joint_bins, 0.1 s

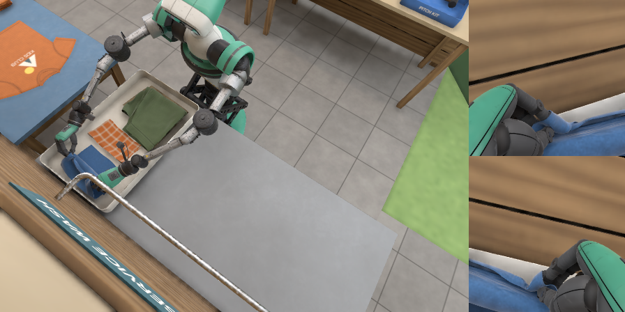R joints 88 23 -95 42 12 3 104, 822 -123 72, 48 49 -73, 85 -4 53, 0, tips 16 46 122, 21 55 126, 5 51 124, -12 48 122, -28 50 109. L joints 87 18 -93 42 1 -4 115, 824 73 77, 50 -49 -72, -84 -7 -53, 0, tips 16 -52 119, 23 -57 126, 3 -52 124, -13 -49 122, -28 -51 110. Torso joints 194. Base. Camera 749 725 1234, -34 -23 -91, -66 75 6

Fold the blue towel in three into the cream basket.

130 130 122 130 126 133 127 0 128 128 128 128 128 128 128 128 128 128 128 128 128 128 128 129 130 124 130 126 133 125 0 128 128 128 128 128 128 128 128 128 128 128 128 128 128 128 128 128 128 128
